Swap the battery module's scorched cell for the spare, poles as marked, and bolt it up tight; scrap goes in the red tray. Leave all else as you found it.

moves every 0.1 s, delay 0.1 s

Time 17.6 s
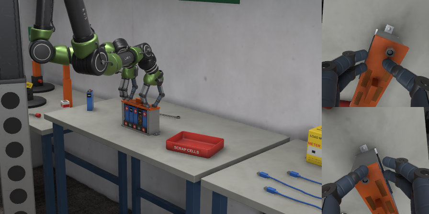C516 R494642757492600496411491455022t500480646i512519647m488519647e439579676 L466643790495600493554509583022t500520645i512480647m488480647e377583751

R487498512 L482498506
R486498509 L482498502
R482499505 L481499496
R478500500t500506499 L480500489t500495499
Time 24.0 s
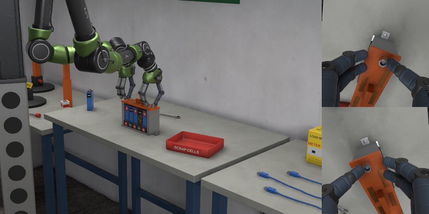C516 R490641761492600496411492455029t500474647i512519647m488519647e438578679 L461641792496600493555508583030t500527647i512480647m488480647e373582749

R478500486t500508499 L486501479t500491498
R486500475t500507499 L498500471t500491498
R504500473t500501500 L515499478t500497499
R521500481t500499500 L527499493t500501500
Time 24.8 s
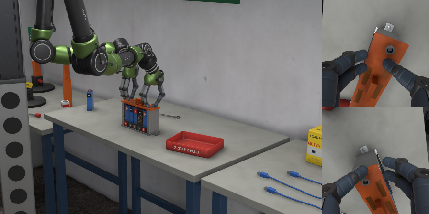C516 R495642756493600497411492455022t500480645i512519647m488519647e438579675 L468642790496600494555508583022t500520645i512480647m488480647e378583751

R498501519504500492500 L487502515507500495500
R495500510 L489501508
R498500503501500498500
L500500500501500500500
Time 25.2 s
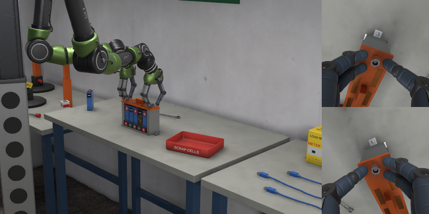C516 R494642761500600500411500455022t500480645i512519647m488519647e438579677 L464643794500600499555500584023t500520645i512480647m488480647e374582749

hold
hold
hold
hold
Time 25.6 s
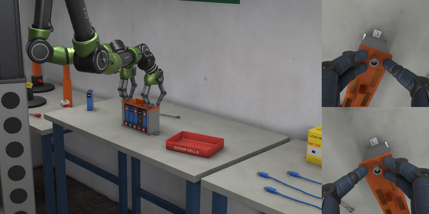C516 R495643761500600500411500455022t500480645i512519647m488519647e438579677 L465643794500600500555500584023t500520645i512480647m488480647e374582749

hold
R498499498 L498498499
R498499499
hold
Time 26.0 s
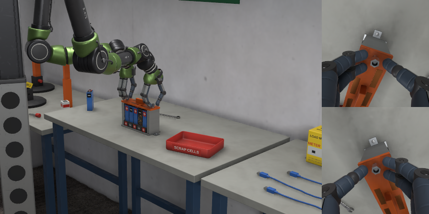C516 R494643761500600500411500455022t500480645i512519647m488519647e438579677 L464643794500600500555500584023t500520645i512480647m488480647e374582749

L499499499
hold
hold
Rt500505500i500495500m500495500 Lt500496501i500505500m500505500
hold
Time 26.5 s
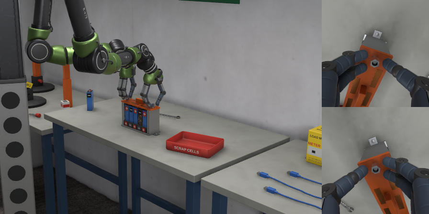C516 R494642761500600500411500455021t500481645i512519647m488519647e438579677 L464643794500600500555500584021t500519645i512481647m488481647e374582749

Rt500505500i500495500m500495500 Lt500495500i500505500m500505500
Rt500505500i500494500m500494500 Lt500494500i500505500m500505500
Rt500505500i500495500m500495500 Lt500494500i500505500m500505500
R499499499t500501500i500494500m500494500 Lt500494500i500505500m500505500
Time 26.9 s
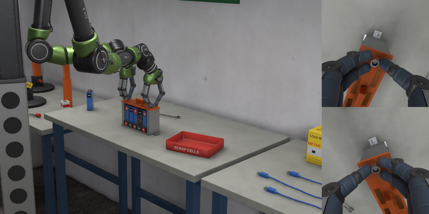C516 R494643761500600500411500455008t500486646i512512647m488512647e438579677 L464643794500600500555500584009t500513646i512487647m488487647e374582749

Rt500499500i500494500m500494500 Lt500500499i500506500m500506500
Ri500494500m500494500 Lt500501499i500506500m500506500
Rt500504499i500499499m500499499 Li500506499m500503499
Rt500508497i500499498m500498498 Lt500493499i500501499
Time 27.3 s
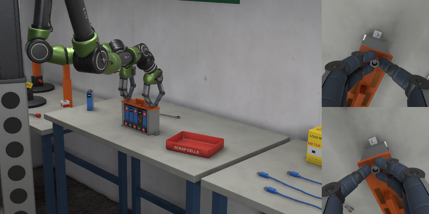C516 R494642761500600500411500455004t500485646i512507647m488507647e438579677 L464643794500600500555500584004t500514646i512493647m488492647e373582749

Rt500509497i500498498 Lt500489497i500502498m500503498
Ri500496498m500497498 Lt500487495i500503497m500505497
R499497498t500507497i500495498 L499498499t500489495i500505497
R498493498t500506498m500497499 L498494498t500491496
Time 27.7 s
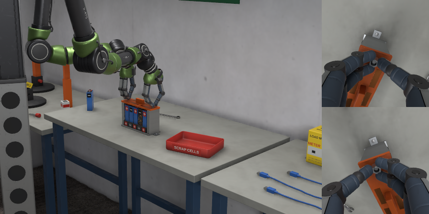C516 R494642761500600500411500455002t500488645i512508646m488507646e438579677 L464643794500600500555500584001t500510645i512492646m488492646e374582749

R499487497t500505498i500496498m500498499 L497487498i500506498m500506498
R500481496 L497480500
R507481489m500497499 L490481507
R518489478 L481489519
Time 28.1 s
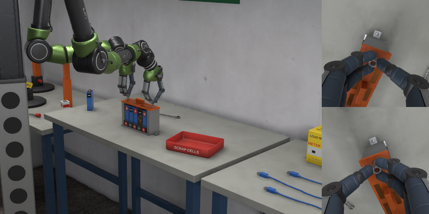C516 R495637760500600500411500455002t500489645i512509646m488507646e438579676 L463637795500600500555500584001t500510645i512492646m488492647e373582749

R528507468 L471506529
R532527464 L467525534
R528545467 L470544530
R520559475 L477558522
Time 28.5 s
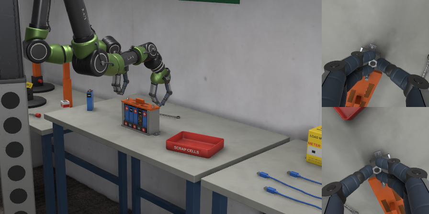C516 R505644749499600500411499455002t500489645i512509646m488507646e439580671 L453644806500600499555500584001t500510645i512492646m488492647e372581743

R512563485 L486563513
R506561493t500507498i500494498m500496499 L493561507
R502551497t500507497i500493497m500495498 L497552503
R500540498501500499500 L498541500
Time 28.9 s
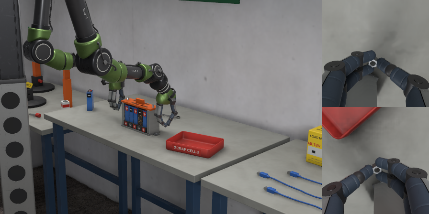C516 R508665745499600500411499455001t500489645i512509646m488507646e442579674 L450665810500600500555501584001t500510645i512492646m488492647e376582744

R499529498t500507497 L499529499
R499520499t500506498i500494498 L499520499
R499513499t500504499i500495498m500497499 L499512499
L499506499
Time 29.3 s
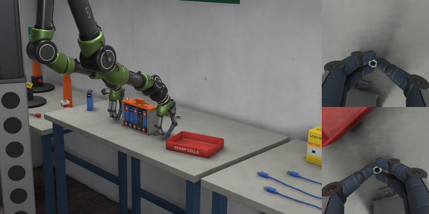C516 R508674745500600500411500455002t500489645i512509646m488507646e445577677 L450674810500600500555500584001t500510645i512492646m488492647e379582746

Rt500505498
hold
hold
Lt500493497m500507496
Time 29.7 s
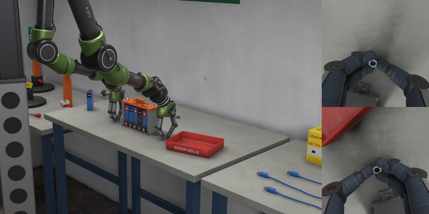C516 R508675745500600500411500455002t500489645i512509646m488507646e445577678 L450675810500600500555500584001t500510645i512492646m488492647e379583746

hold
R500500499 L501499500
hold
hold
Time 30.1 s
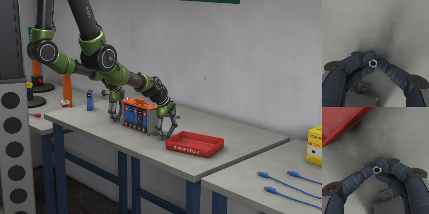C516 R508675745500600500411500455002t500489645i512509646m488507646e445577678 L450675810500600500555500584001t500510645i512492646m488492646e379583746

hold
R500500499
hold
Rt500504498i500496498m500498499 Lt500495498i500505498m500505498
Rt500501500i500499500m500499500 Lt500498499i500502499m500502499
Rt500499500i500501500m500501500 Lt500501500i500499500m500499500
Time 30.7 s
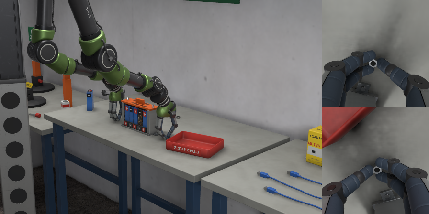C516 R508675745500600500411500455002t500489645i512509646m488507646e445577678 L450675810500600500555500584002t500510645i512492646m488492646e379583746

Rt500498500i500502500m500502500 Lt500502500i500498500m500498500
Rt500496500i500503500m500504500 Lt500503500i500496500m500497500
Rt500495500i500505500m500505500 Lt500504500i500495500m500496500
Rt500488500i500513500m500514500 Lt500510500i500487500m500487500
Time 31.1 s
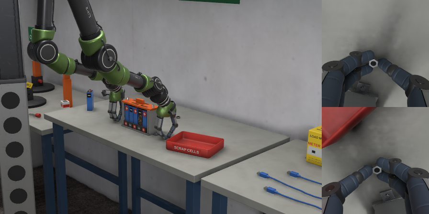C516 R508675745500600500411500455008t500486645i512511646m488511646e445577678 L450675810500600500555500584008t500514645i512488646m488488646e379583746

Rt500487500i500514500 Li500489500m500489500
Rt500488500i500513500m500509500 Li500493500m500493501
Rt500492500i500509500 Lt500503500
R499499499t500500501i500503501 L499499499
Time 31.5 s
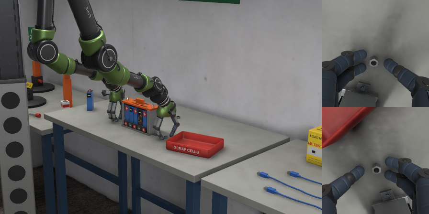C516 R508675745500600500411500455034t500472645i512525646m488522646e445577678 L450675810500600500555500584027t500522645i512478646m488478647e379583746

R499495499t500503500i500498500m500499500 L499495499
R499490499t500507499i500494500m500496500 L499489499
R499480499500499500500t500509498i500492499m500494499 L498478502500497500500
R499469500500498500500i500493499m500494499 L495468505500493500500
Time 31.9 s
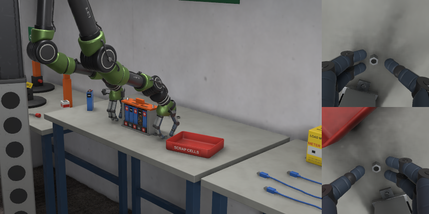C516 R508672745500600500411500455025t500478644i512521646m488519646e444578676 L450671810500600500554500584028t500523645i512478647m488478647e378582745

R499456501500497500500t500499501i500501501m500502501 L491461512500485499500
R497447502500496500500i500503501m500505501 L486459519500478500500
R492440507500494500500 L483457527500470500500
R485439513500493500500 L481456531500465500500
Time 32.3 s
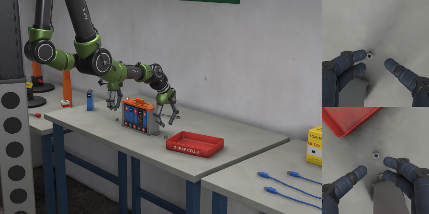C516 R507655746500600500413501451027t500477645i512522647m488521646e440580671 L446658816501600500533500594028t500523645i512478647m488478647e377582744

R477443523500493500500 L481459531500466500500
R470449531500493500500 L483465528500471500500
R464459538500493500500 L487475520500479501500
R459468543500493500500 L491483513501487501500
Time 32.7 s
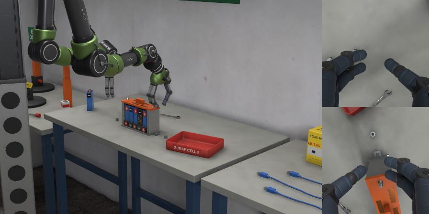C516 R498637756501600501418501443028t500477645i512522647m488522646e437580673 L441645826501600500497500600028t500523645i512478647m488478647e382583746

R456478546500493501500 L495491506
R455487546500492501500
R461501540500493500500 L499499500500499500500
R469514532500494500500
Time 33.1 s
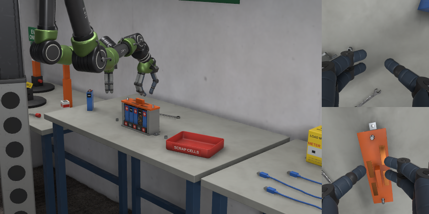C516 R484632772501600500423501436028t500477645i512522647m488522646e436578681 L439643828500600500492500600028t500523645i512478647m488478647e382583746

R481524519500496500500
R491527508
R497524501
R499517499
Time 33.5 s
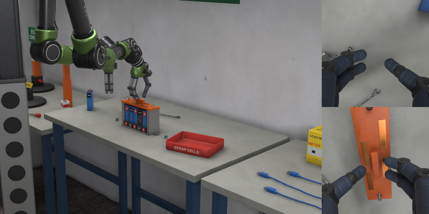C516 R479641778501600500425500433028t500477645i512522647m488522646e436576685 L439643828501600500491500600028t500523645i512478647m488478647e382583746

R499509499
hold
hold
hold
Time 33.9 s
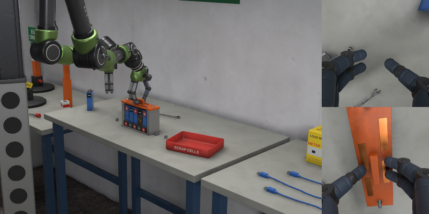C516 R479643778501600500425500433028t500477645i512522647m488522646e436576685 L439643828501600500492500600028t500523645i512478647m488478647e382583746

hold
Rt500504500i500495500m500495500 Lt500508500i500491500m500491500
R500499498 Lt500517500i500483500m500483500
Rt500504500i500495500m500495500 Lt500520500i500479500m500479500
Rt500504500i500495500m500495500 Li500485500
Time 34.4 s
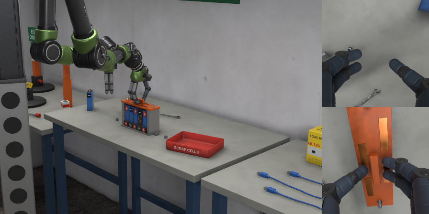C516 R479643778501600500425500433020t500481645i512518647m488518646e436576685 L439643828501600500492500600056t500537646i512464647m488464647e382583746

Rt500504500i500495500m500495500
Rt500504500i500495500m500495500 Lt500503500
Rt500504500i500495500m500495500
Rt500504500i500495500m500495500
